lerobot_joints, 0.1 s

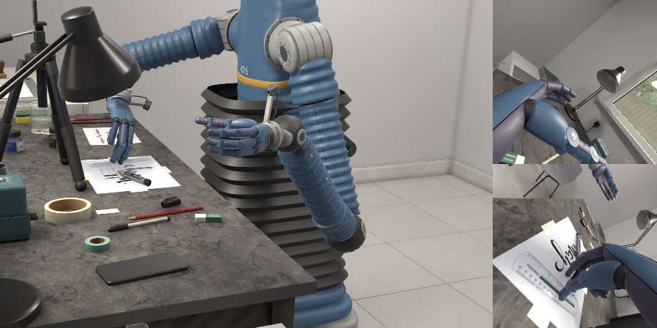R joints 81 20 -82 116 57 -53 2, 568 219 19, 29 15 -95, -5 99 15, 24, tips 14 23 144, 24 62 142, 6 62 142, -9 31 70. L joints -2 15 52 139 28 -43 95, 476 655 196, 98 -14 13, -14 -99 0, 116, tips 15 27 139, 23 -111 142, 6 -111 142, -11 -111 137. Torso joints 221. Camera 947 1958 533, -38 -88 -28, -92 39 4
{"right_j1.pos": 81.5, "right_j2.pos": 19.9, "right_j3.pos": -82.5, "right_j4.pos": 116.3, "right_j5.pos": 56.8, "right_j6.pos": -53.3, "right_j7.pos": 1.6, "right_grip.pos": 21, "right_thumb_x.pos": 13.8, "right_thumb_y.pos": 22.6, "right_thumb_z.pos": 144.3, "right_index_x.pos": 23.5, "right_index_y.pos": 62.3, "right_index_z.pos": 141.8, "right_middle_x.pos": 6.0, "right_middle_y.pos": 61.9, "right_middle_z.pos": 142.1, "right_ring_x.pos": -8.9, "right_ring_y.pos": 31.0, "right_ring_z.pos": 70.0, "left_j1.pos": -1.9, "left_j2.pos": 14.8, "left_j3.pos": 52.1, "left_j4.pos": 138.8, "left_j5.pos": 28.0, "left_j6.pos": -43.5, "left_j7.pos": 94.9, "left_grip.pos": 100, "left_thumb_x.pos": 15.1, "left_thumb_y.pos": 26.8, "left_thumb_z.pos": 138.8, "left_index_x.pos": 23.1, "left_index_y.pos": -110.9, "left_index_z.pos": 142.2, "left_middle_x.pos": 6.0, "left_middle_y.pos": -110.8, "left_middle_z.pos": 142.1, "left_ring_x.pos": -10.5, "left_ring_y.pos": -111.5, "left_ring_z.pos": 137.5, "t1.pos": 220.8}

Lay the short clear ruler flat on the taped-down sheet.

{"right_j1.pos": 80.7, "right_j2.pos": 20.2, "right_j3.pos": -82.7, "right_j4.pos": 119.0, "right_j5.pos": 54.6, "right_j6.pos": -54.5, "right_j7.pos": 4.3, "right_grip.pos": 22, "right_thumb_x.pos": 16.8, "right_thumb_y.pos": 20.6, "right_thumb_z.pos": 144.3, "right_index_x.pos": 23.5, "right_index_y.pos": 62.3, "right_index_z.pos": 141.8, "right_middle_x.pos": 6.0, "right_middle_y.pos": 61.6, "right_middle_z.pos": 142.1, "right_ring_x.pos": -8.9, "right_ring_y.pos": 31.0, "right_ring_z.pos": 69.9, "left_j1.pos": -1.9, "left_j2.pos": 14.8, "left_j3.pos": 52.1, "left_j4.pos": 138.9, "left_j5.pos": 28.0, "left_j6.pos": -43.5, "left_j7.pos": 94.9, "left_grip.pos": 100, "left_thumb_x.pos": 15.1, "left_thumb_y.pos": 26.8, "left_thumb_z.pos": 138.8, "left_index_x.pos": 23.1, "left_index_y.pos": -110.9, "left_index_z.pos": 142.2, "left_middle_x.pos": 6.0, "left_middle_y.pos": -110.8, "left_middle_z.pos": 142.1, "left_ring_x.pos": -10.6, "left_ring_y.pos": -111.5, "left_ring_z.pos": 137.5, "t1.pos": 220.9}
